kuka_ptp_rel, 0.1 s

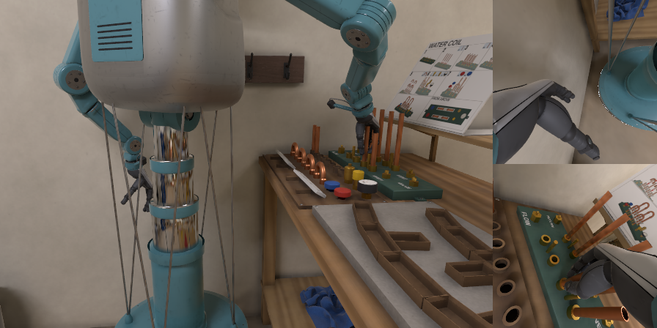R joints 23 62 -55 88 25 -43 69, 425 -446 840, -7 2 -100, 92 -38 -7, 7, tips 15 36 124, 22 58 124, 4 57 125. L joints -26 15 -15 75 5 -38 17, 71 255 622, -52 0 -85, -85 0 52, 96, tips 15 12 123, 21 -106 124, 4 -106 125. Torso joints 436. Base. Camera -720 -690 1078, 83 50 -25, 52 -85 0

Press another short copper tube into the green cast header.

R: PTP_REL {A1 -0.05, A2 -0.19, A3 -0.01, A4 -0.25, A5 -0.13, A6 0.12, A7 0.01}
R: GRIP(0.0)
